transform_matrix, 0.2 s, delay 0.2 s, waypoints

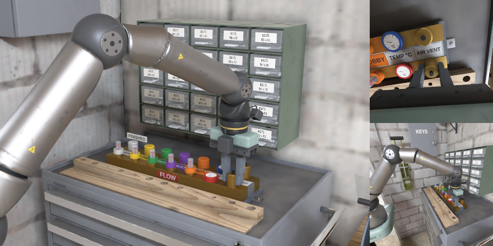R 605 -190 50, 1 0 -100, -13 -99 0, 28. Camera -329 -656 493, 81 52 -28, 54 -84 0
matrix: 0.992 -0.127 0.005 0.605 -0.127 -0.992 -0.001 -0.190 0.005 0.000 -1.000 0.050; gripper: 0.028

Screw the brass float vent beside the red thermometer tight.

matrix: 0.839 -0.544 0.002 0.605 -0.544 -0.839 -0.002 -0.190 0.003 0.000 -1.000 0.050; gripper: 0.023
